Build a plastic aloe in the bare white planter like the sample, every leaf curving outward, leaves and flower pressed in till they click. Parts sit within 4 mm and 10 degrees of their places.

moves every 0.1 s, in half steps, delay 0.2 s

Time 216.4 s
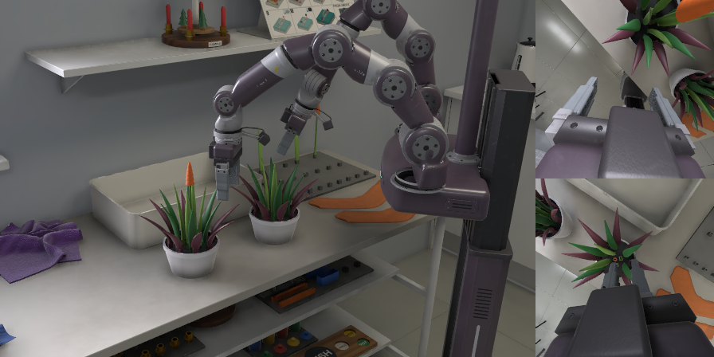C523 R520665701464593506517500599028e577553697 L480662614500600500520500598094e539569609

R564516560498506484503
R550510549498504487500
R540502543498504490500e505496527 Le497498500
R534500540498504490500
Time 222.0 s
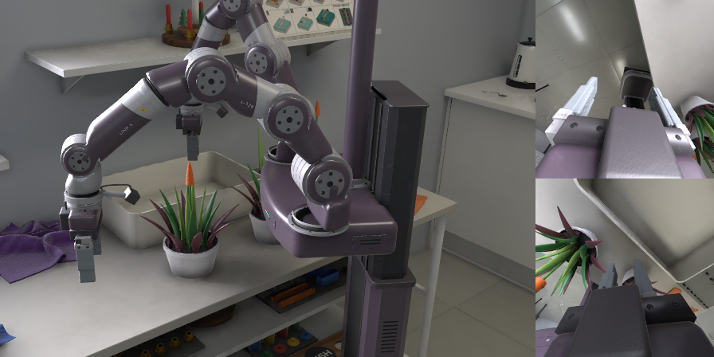C523 R451664679500600500497500600031e486550659 L418662519500600500486500599094e476569534

E378491
E391492
E419494
hold
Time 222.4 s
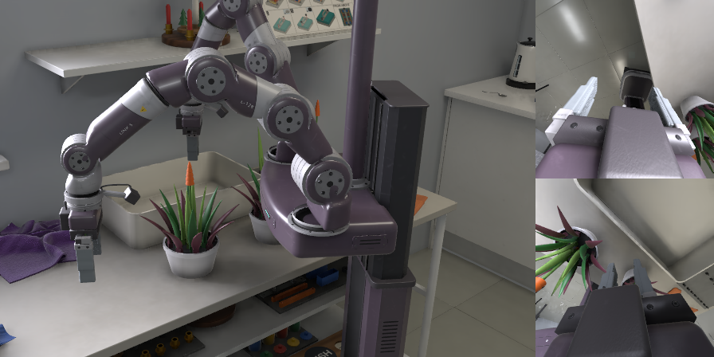C523 R451664679500600500497500600031e486550659 L419662519500600500486500599094e476569534

hold
hold
hold
hold
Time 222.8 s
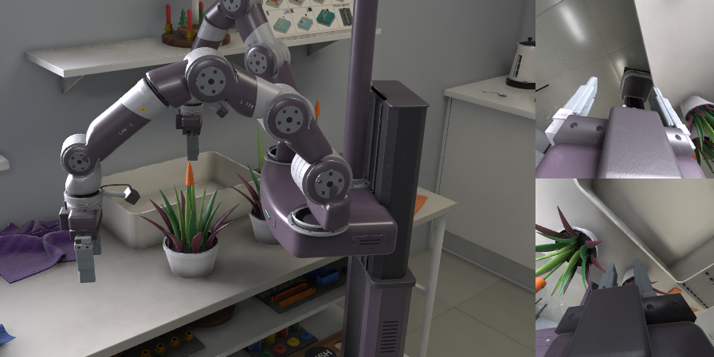C523 R451664679500600500497500600031e486550659 L419662519500600500486500599094e476569534

hold
hold
R503484499
R504470501
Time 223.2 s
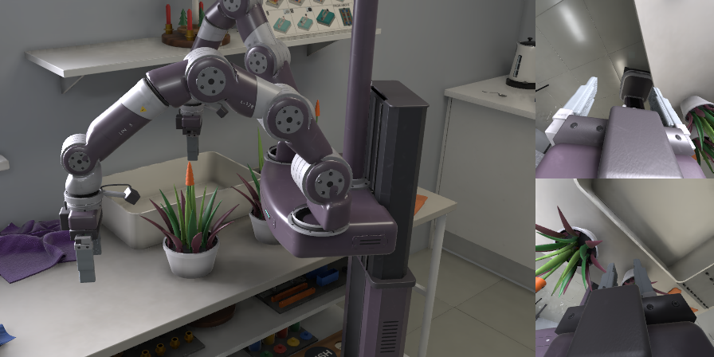C523 R451664679500600500497500600031e486550659 L419662519500600500486500599094e476569534

R516464516
R531464533499504502500
R552478555500510506500
R568494575501516509500
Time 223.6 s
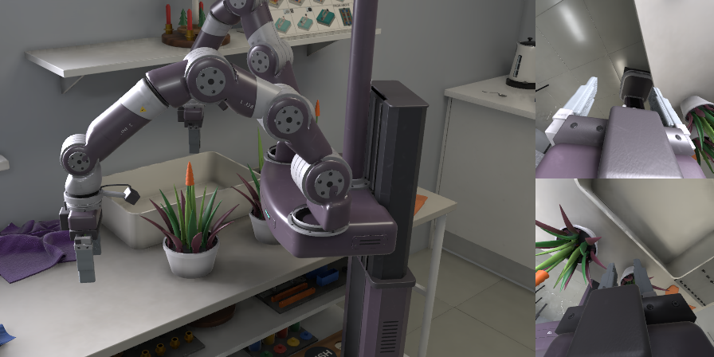C523 R454657682499600500498500600031e492547658 L418662519500600500486500599094e476569534

R577504586501522511500
R580512589502526513500
R581516587504526514500
R580518589505526512500
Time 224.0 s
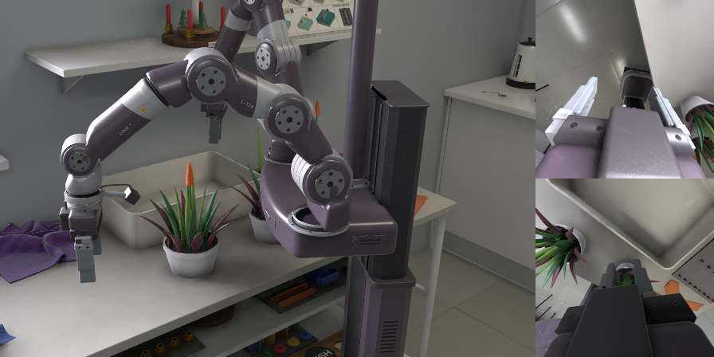C523 R470658700490599500513501599031e501546665 L419662519500600500486500599094e476569534

R577520592505526512500
R572522595506526513500
R568522600506528513500
R563522603507528511500
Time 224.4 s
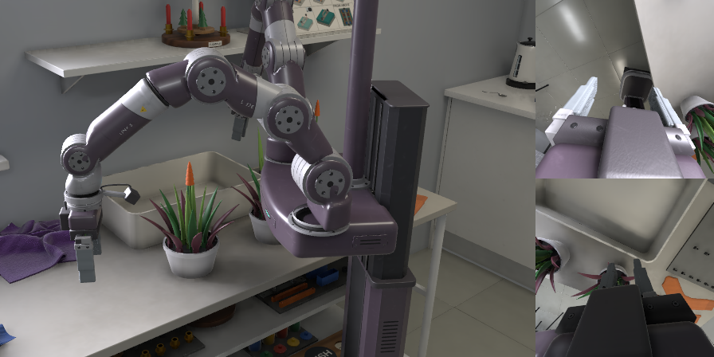C523 R486662720480598506532501595031e508550677 L419662519500600500486500599094e476569534

R558522605509528511500
R551522607509526511500
R546520610509526511500
R541520612511528512500
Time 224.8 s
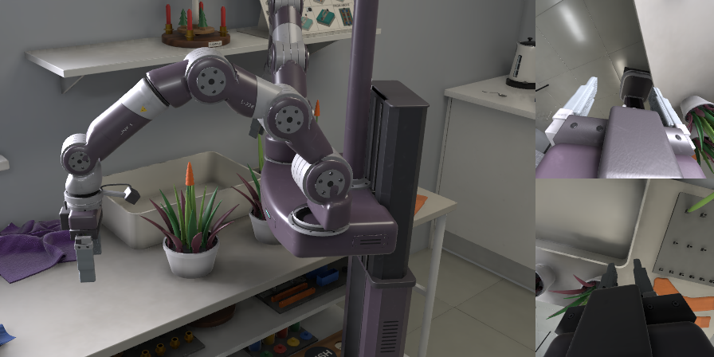C523 R498667743473595515550501586031e516558691 L419662519500600500486500599094e476569534

R536522615513530513500
R531522617513528513500
R527524618513528513500
R522528614511526510500
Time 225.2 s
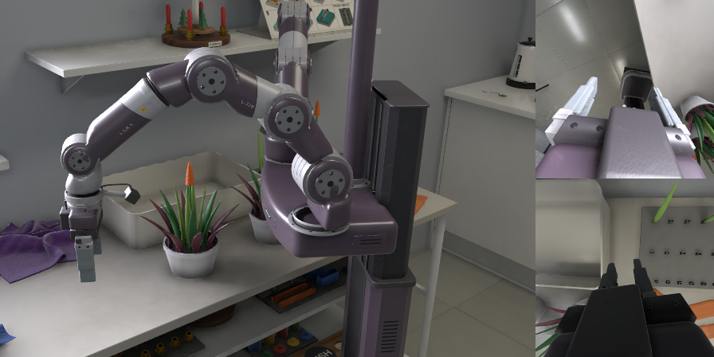C523 R506672768468591527567501575031e521571704 L419662519500600500486500599094e476569534

R512534607510520508500
R502536591509514505500
R493532561
R488522532
